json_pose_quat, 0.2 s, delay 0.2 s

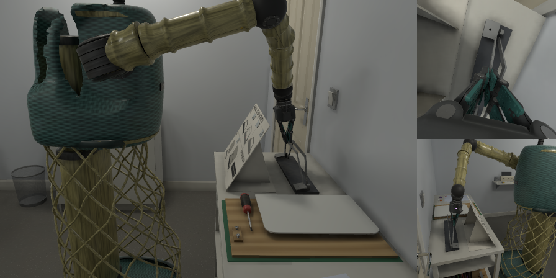R 713 185 139, 16 1 -99, 98 12 17, 4. Base. Camera 514 -1235 568, -10 95 -30, 99 11 1
{"arm": {"position": [0.713, 0.185, 0.139], "rotation": [0.057, 0.661, 0.746, 0.060], "gripper": 0.004}, "base": [0.000, 0.000, 0.000]}

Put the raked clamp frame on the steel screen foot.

{"arm": {"position": [0.716, 0.186, 0.131], "rotation": [0.060, 0.661, 0.746, 0.058], "gripper": 0.000}}
